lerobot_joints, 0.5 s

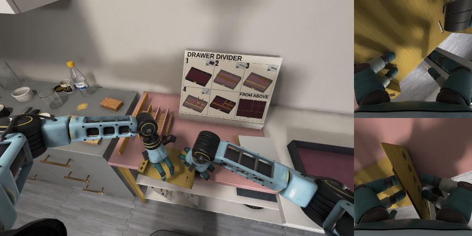R joints 46 23 -75 105 -137 88 13, 398 -11 26, 16 9 -98, -46 -87 -15, 27, tips 19 -22 109, 19 21 109, -19 24 110, -19 -22 109. L joints 66 46 -93 105 -90 70 -80, 360 110 26, -26 -26 -93, -67 -65 37, 64, tips 19 40 125, 19 -40 125, -19 -40 124, -19 41 125. Torso joints 741. Base. Head 10 49. Camera 126 13 619, 65 11 -75, 17 -99 0
{"right_j1.pos": 46.1, "right_j2.pos": 23.0, "right_j3.pos": -75.3, "right_j4.pos": 105.3, "right_j5.pos": -137.1, "right_j6.pos": 87.9, "right_j7.pos": 13.2, "right_grip.pos": 24, "right_thumb_x.pos": 18.6, "right_thumb_y.pos": -21.6, "right_thumb_z.pos": 109.2, "right_index_x.pos": 18.6, "right_index_y.pos": 21.4, "right_index_z.pos": 109.1, "right_middle_x.pos": -18.6, "right_middle_y.pos": 24.3, "right_middle_z.pos": 110.1, "right_ring_x.pos": -18.6, "right_ring_y.pos": -21.8, "right_ring_z.pos": 109.0, "left_j1.pos": 65.5, "left_j2.pos": 46.0, "left_j3.pos": -93.2, "left_j4.pos": 104.9, "left_j5.pos": -90.3, "left_j6.pos": 69.5, "left_j7.pos": -80.4, "left_grip.pos": 58, "left_thumb_x.pos": 18.5, "left_thumb_y.pos": 40.3, "left_thumb_z.pos": 124.6, "left_index_x.pos": 18.6, "left_index_y.pos": -40.3, "left_index_z.pos": 124.5, "left_middle_x.pos": -18.6, "left_middle_y.pos": -40.1, "left_middle_z.pos": 124.4, "left_ring_x.pos": -18.6, "left_ring_y.pos": 40.9, "left_ring_z.pos": 125.1, "t1.pos": 741.2, "forward.pos": 0.0, "left.pos": 0.0, "turn_left.pos": 0.0, "pan.pos": 9.9, "tilt.pos": 48.6}

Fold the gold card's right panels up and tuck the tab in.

{"right_j1.pos": 46.4, "right_j2.pos": 22.4, "right_j3.pos": -75.4, "right_j4.pos": 104.6, "right_j5.pos": -137.2, "right_j6.pos": 88.0, "right_j7.pos": 13.1, "right_grip.pos": 24, "right_thumb_x.pos": 18.6, "right_thumb_y.pos": -21.4, "right_thumb_z.pos": 109.4, "right_index_x.pos": 18.6, "right_index_y.pos": 21.3, "right_index_z.pos": 108.8, "right_middle_x.pos": -18.6, "right_middle_y.pos": 17.9, "right_middle_z.pos": 106.9, "right_ring_x.pos": -18.6, "right_ring_y.pos": -22.1, "right_ring_z.pos": 109.1, "left_j1.pos": 64.3, "left_j2.pos": 45.6, "left_j3.pos": -93.2, "left_j4.pos": 102.7, "left_j5.pos": -88.8, "left_j6.pos": 68.9, "left_j7.pos": -83.1, "left_grip.pos": 69, "left_thumb_x.pos": 18.6, "left_thumb_y.pos": 40.3, "left_thumb_z.pos": 124.6, "left_index_x.pos": 18.6, "left_index_y.pos": -52.7, "left_index_z.pos": 125.2, "left_middle_x.pos": -18.6, "left_middle_y.pos": -54.7, "left_middle_z.pos": 125.5, "left_ring_x.pos": -18.6, "left_ring_y.pos": 40.9, "left_ring_z.pos": 125.2, "t1.pos": 740.3, "forward.pos": 0.0, "left.pos": 0.1, "turn_left.pos": 0.0, "pan.pos": 9.9, "tilt.pos": 48.6}
